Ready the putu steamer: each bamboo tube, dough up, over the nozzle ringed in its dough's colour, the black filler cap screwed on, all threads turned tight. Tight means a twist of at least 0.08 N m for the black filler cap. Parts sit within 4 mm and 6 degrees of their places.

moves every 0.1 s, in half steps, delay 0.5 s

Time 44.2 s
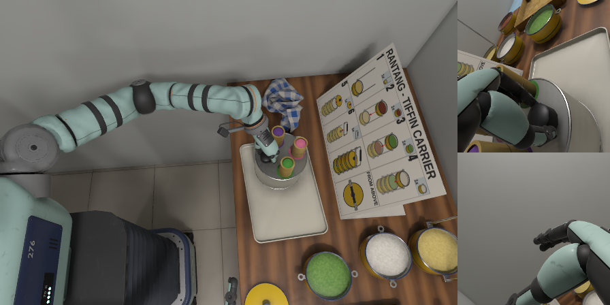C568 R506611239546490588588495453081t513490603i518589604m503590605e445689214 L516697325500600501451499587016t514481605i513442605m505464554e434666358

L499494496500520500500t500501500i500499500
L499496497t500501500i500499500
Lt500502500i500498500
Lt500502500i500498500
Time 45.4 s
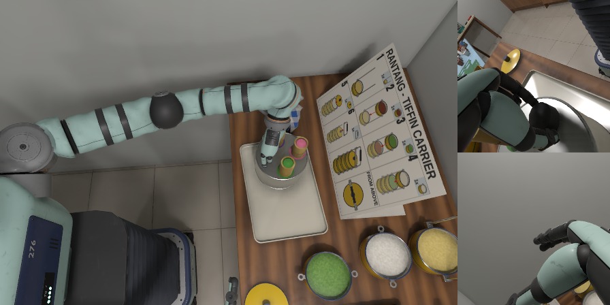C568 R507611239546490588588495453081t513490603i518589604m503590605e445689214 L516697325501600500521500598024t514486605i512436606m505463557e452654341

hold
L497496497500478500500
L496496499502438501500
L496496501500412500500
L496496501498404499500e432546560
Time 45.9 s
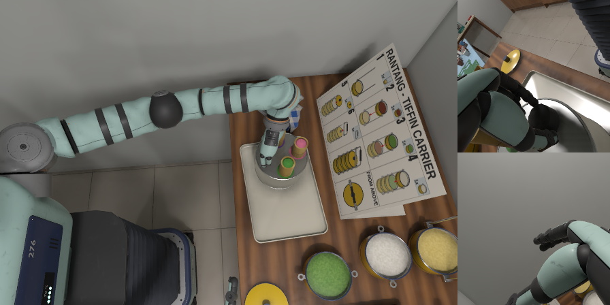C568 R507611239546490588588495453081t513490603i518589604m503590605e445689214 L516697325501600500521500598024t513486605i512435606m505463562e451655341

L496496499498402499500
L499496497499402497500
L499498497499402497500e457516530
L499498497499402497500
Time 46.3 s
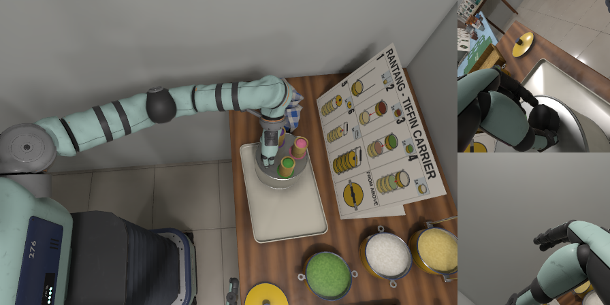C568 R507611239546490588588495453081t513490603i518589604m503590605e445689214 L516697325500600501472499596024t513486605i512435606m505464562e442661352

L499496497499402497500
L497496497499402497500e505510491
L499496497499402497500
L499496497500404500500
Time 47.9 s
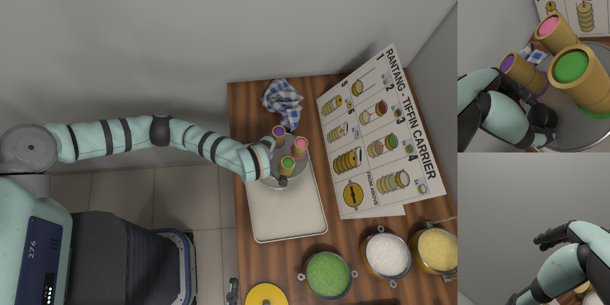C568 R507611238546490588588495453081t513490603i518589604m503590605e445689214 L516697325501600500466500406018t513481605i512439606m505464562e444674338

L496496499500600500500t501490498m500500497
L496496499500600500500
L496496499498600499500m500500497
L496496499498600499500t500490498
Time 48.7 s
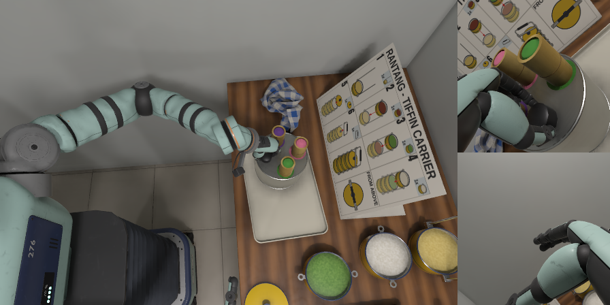C568 R507611239546490588588495453081t513490603i518589604m503590605e445689214 L516697325500600501400500494016t513480604i512440605m506463557e430667361

L501496498499600502500m500499499
L501496498498600499500
L499496497498600499500
L499496497500600500500
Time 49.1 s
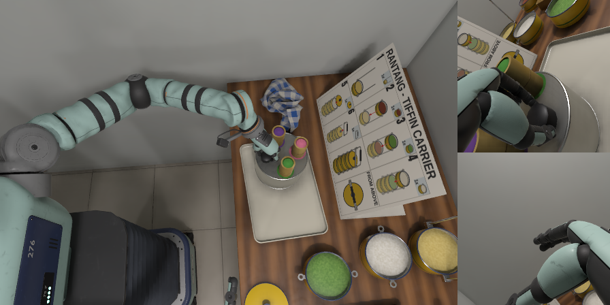C568 R506611239546490588588495453081t513490603i518589604m503590605e445689214 L516697325500600501423499564016t514480604i512440605m506463554e431666362

L499496496502576501500t499495499i501506499
L497496495502536501500t500501500i500501500
Li500499500
Lt499501500i500498500
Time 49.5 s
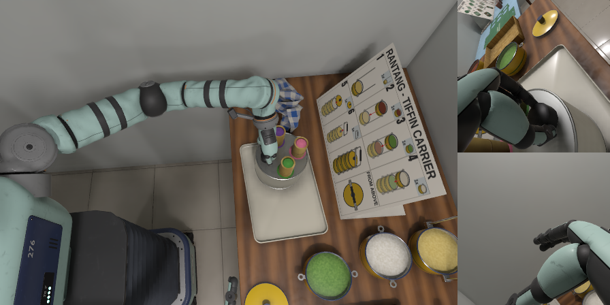C568 R507611239546490588588495453081t513490603i518589604m503590605e445689214 L516697326501600500489500599016t514481604i512441605m506462553e444660351

Lt499501500i500497500
Lt499502500i500497500
L497494497t499503500
hold
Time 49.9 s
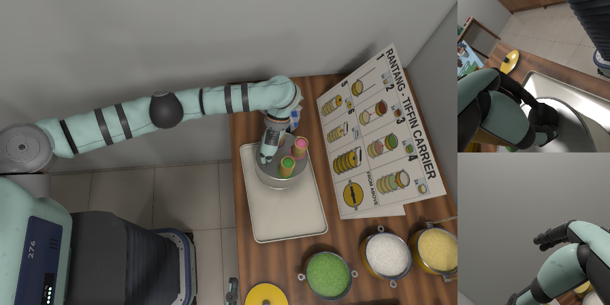C568 R507611239546490588588495453081t513490603i518589604m503590605e445689214 L516697325501600500523500597019t515482605i512440605m506462553e452653341

Li500499500m500501502
L496496499500474500500t499501500m500500505
L496496499500430500500m500500505
L494498498500402500500t499500500m500500505
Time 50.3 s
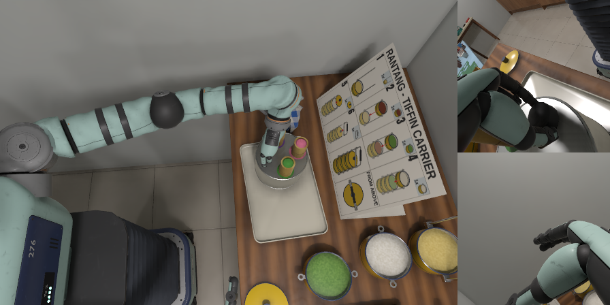C568 R507611239546490588588495453081t513490603i518589604m503590605e445689214 L516697325500600500523500597022t515484605i512437605m506462553e452653340

L494496500498392499500t499500500m500500504
L496496499497392497500m500500503
L499496497499392497500m500500502e444520543
L499498496499392497500
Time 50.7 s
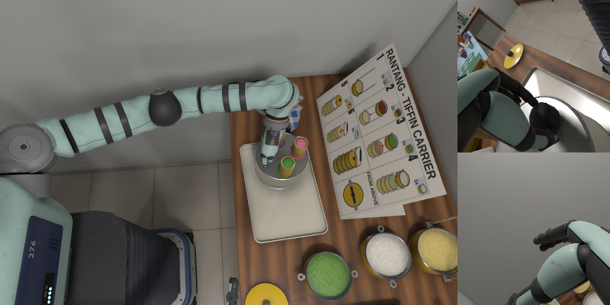C568 R507611238546490588588495453081t513490603i518589604m503590605e445689214 L516697325500600502488498599024t514486605i512436605m506463558e447658348

L497498495499392497500
L497496497499392497500e499506496
L499496497499392497500
L499496497501390498500
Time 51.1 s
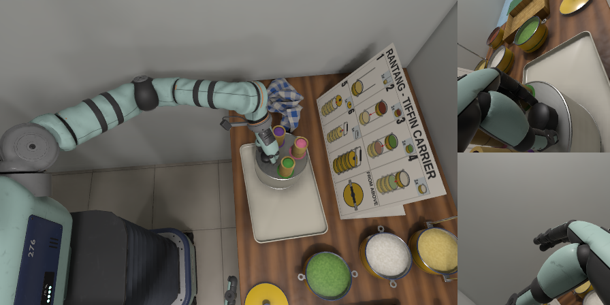C568 R506611239546490588588495453081t513490603i518589604m503590605e445689214 L516697326499600501425498566024t513486605i512436605m506463561e432664362

L499496497501390498500
L499496497501392498500
L499496497502392501500
L499494497504416501500t500495500i500505500
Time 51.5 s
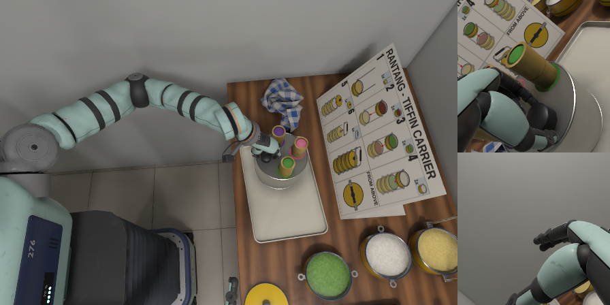C568 R507611239546490588588495453081t513490603i518589604m503590605e445689214 L516697325499600500401499490024t513486605i512436605m506463562e430665362

L497494495504460501500
L497496497t500495500i500505500
L496498499502498501500t500495500i501501500
L496498499502522501500t500498499i501504499
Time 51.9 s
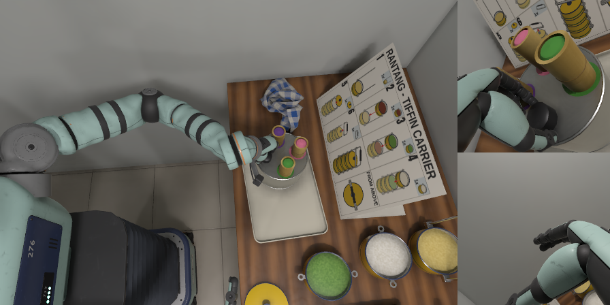C568 R507611239546490588588495453081t513490603i518589604m503590605e445689214 L516697325501600498441499419024t513486605i512436605m506463562e441669348

L496498499499568502500t500494498i501508498m500500499
L496498499499600502500t500491498i501512498m500500497
L496496499500608500500
L496496499500610500500i501511498m500500497
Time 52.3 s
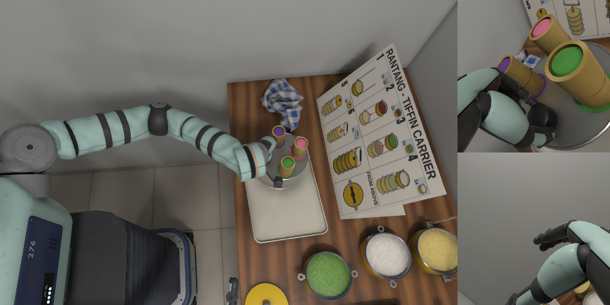C568 R507611239546490588588495453081t513490603i518589604m503590605e445689214 L516697325501600500457501410017t513481605i513439606m506463562e444669343

L498496499500610500500m500500497
L498496499498610499500
L498496499498610499500m500500497
L498496499498608499500
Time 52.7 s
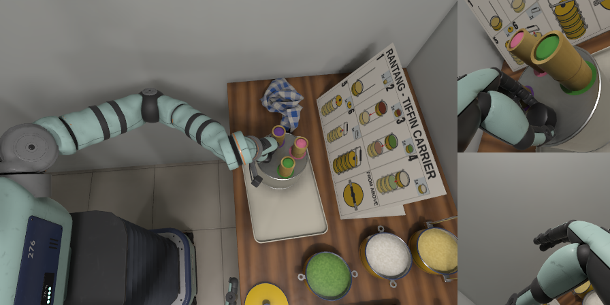C568 R507611239546490588588495453081t513490603i518589604m503590605e445689214 L516697325499600501407500464016t513480604i513440605m506463559e435667357

L500496500498608499500
L501496498497610501500m500500498
L499496497499610502500
L499496497500610500500
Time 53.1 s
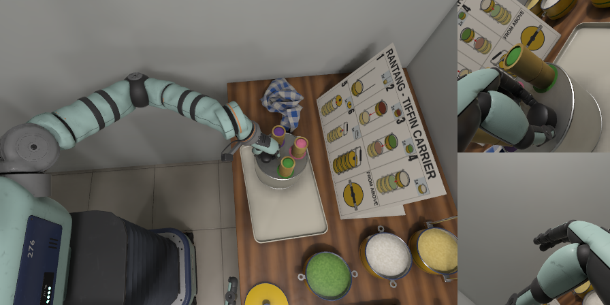C568 R507611239546490588588495453081t513490603i518589604m503590605e445689214 L516697325500600502411499545016t513480604i512441605m506463556e429664364

L501496496500610500500
L499496496500584500500t500495499i501505499
L497496495500540500500t499500500i499500500
Lt499501500i500499500
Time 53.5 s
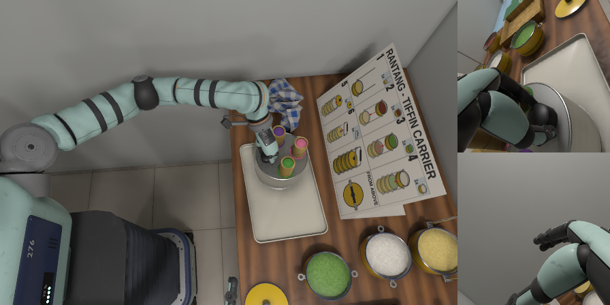C568 R507611239546490588588495453081t513490603i518589604m503590605e445689214 L516697325500600501463499593016t514481604i512441605m506463554e438661356

Lt499501500i500498500
Lt498502500i500498500
Lt499502500i500497500
Lt499503500i500497500
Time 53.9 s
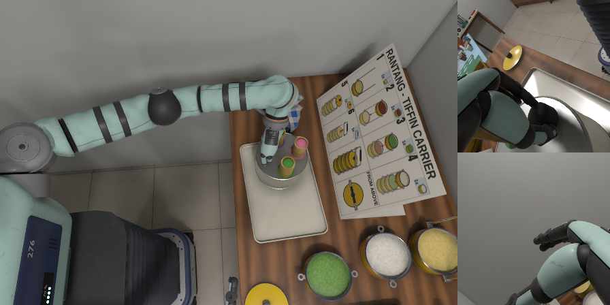C568 R507611239546490588588495453081t513490603i518589604m503590605e445689214 L516697325501600500521500598017t516482605i513441605m506463553e452653342

Lm500500502
L496494499500492500500t499502500m500500505
L496496499500458500500t499501500m500501506
L496498499500420500500m500500505
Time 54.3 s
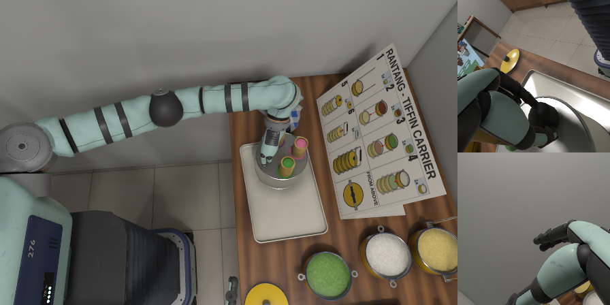C568 R507611239546490588588495453081t513490603i518589604m503590605e445689214 L516697325501600500521500598021t514484605i512438605m506463553e452653341

L494496500498404499500m500500504
L496496501499402497500
L496496499499402497500e440524550
L497496497498400499500
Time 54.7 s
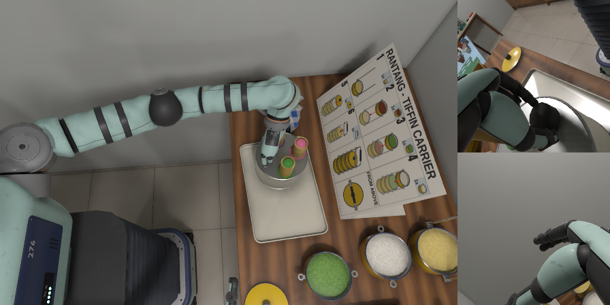C568 R507611238546490588588495453081t513490603i518589604m503590605e445689214 L517697325500600501507499600024t513486605i512436605m506463558e449655346

L499496496498400499500
L499496496499402497500
L497496497499402497500e499506497
L496498499499402497500
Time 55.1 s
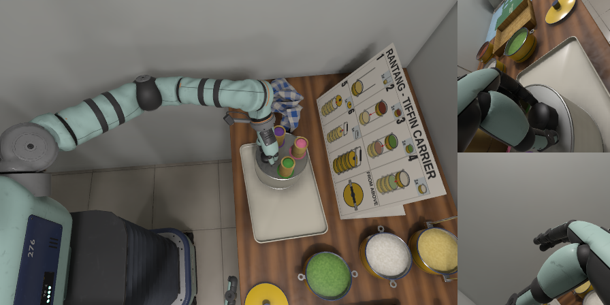C568 R506611239546490588588495453081t513490603i518589604m503590605e445689214 L516697325500600502438499578024t513486605i512436605m506464562e433662361

L499498497501402498500
L499496497500402500500
L499496497500402500500
L499496497502400501500
